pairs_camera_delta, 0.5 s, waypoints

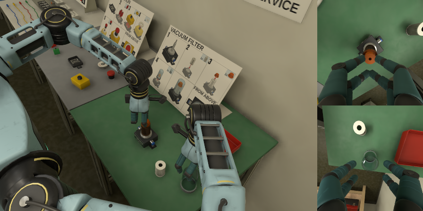R 104 185 713, -2 71 71, 69 -50 52, 58, tips 19 -37 131, 19 37 131, -19 37 131, -19 -37 131. L -67 55 866, -2 71 71, -6 71 -71, 17, tips 18 16 130, 19 -17 131, -19 -6 127, -19 4 127. Base. Camera 762, 2 -71 -71

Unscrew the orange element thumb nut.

R: position x=+0 y=+0 z=+0 grip=+1 thumb thumb_x=+0 thumb_y=+0 thumb_z=+0 middle middle_x=+0 middle_y=+0 middle_z=+0 ring ring_x=+0 ring_y=+0 ring_z=+0 | L: position x=+14 y=+13 z=-14 rotation rx=+1.6 ry=-54.9 rz=-55.0 grip=-15 thumb thumb_x=+1 thumb_y=-19 thumb_z=-8 index index_x=+0 index_y=+27 index_z=-13 middle middle_x=+0 middle_y=+14 middle_z=-8 ring ring_x=+0 ring_y=-14 ring_z=-8 | base forward=+0 left=+0 turn_left=+0.0
